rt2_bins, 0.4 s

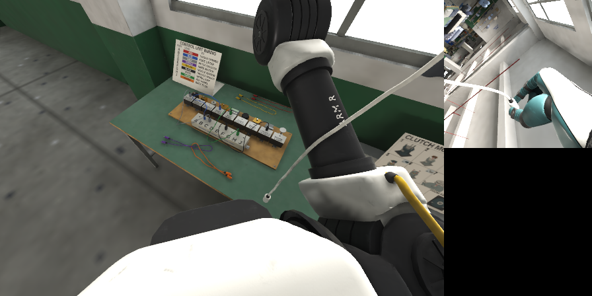R 165 -292 1024, -92 30 27, -28 -96 9, 2, tips 15 35 124, 16 59 126, 7 44 64, -10 43 57, -22 41 52. Base. Head -12 57. Camera 60 -18 781, 52 -11 -84, -21 -98 0

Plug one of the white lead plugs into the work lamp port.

0 157 142 171 127 178 97 255 128 128 128 128 128 128 128 128 128 128 128 128 128 128 128 128 128 128 128 128
